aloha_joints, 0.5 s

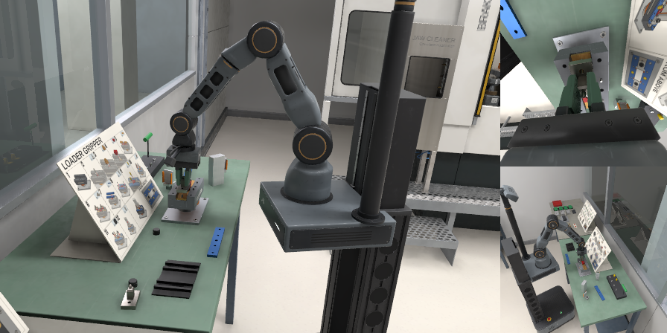R joints 20 23 121 0 36 -94, 418 -130 990, 0 0 -100, 96 -28 0, 14. Torso joints 591. Base. Camera 512 1152 1516, -22 -91 -34, -98 21 6
[0.349, 0.400, 2.117, 0.003, 0.625, -1.634, 0.15, 0.591, 0.000, 0.000, 0.000]

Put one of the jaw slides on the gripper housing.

[0.349, 0.409, 2.118, 0.003, 0.614, -1.635, 0.07, 0.591, 0.000, 0.000, 0.000]
